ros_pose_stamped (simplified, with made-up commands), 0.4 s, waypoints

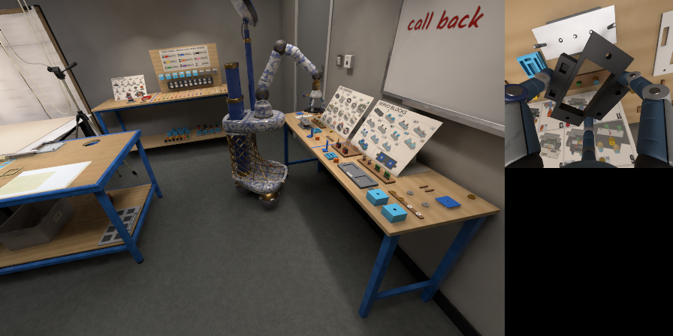R 463 61 848, 1 1 -100, 33 94 1, 97, tips 0 -64 146, 46 26 147, -46 26 147. Base. Camera 429 -1674 1392, -25 81 -53, 97 24 -9
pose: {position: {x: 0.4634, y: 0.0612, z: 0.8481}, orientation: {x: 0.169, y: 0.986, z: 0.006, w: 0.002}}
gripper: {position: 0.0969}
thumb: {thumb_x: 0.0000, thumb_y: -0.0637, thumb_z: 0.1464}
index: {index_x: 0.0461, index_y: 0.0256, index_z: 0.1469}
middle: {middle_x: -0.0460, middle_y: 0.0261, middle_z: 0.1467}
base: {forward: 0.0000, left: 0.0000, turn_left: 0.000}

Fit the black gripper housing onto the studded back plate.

pose: {position: {x: 0.4368, y: 0.0387, z: 0.8414}, orientation: {x: 0.335, y: 0.942, z: 0.006, w: 0.001}}
gripper: {position: 0.0820}
thumb: {thumb_x: 0.0000, thumb_y: -0.0447, thumb_z: 0.1465}
index: {index_x: 0.0360, index_y: 0.0121, index_z: 0.1450}
middle: {middle_x: -0.0342, middle_y: 0.0128, middle_z: 0.1448}
base: {forward: -0.0001, left: 0.0001, turn_left: 0.000}
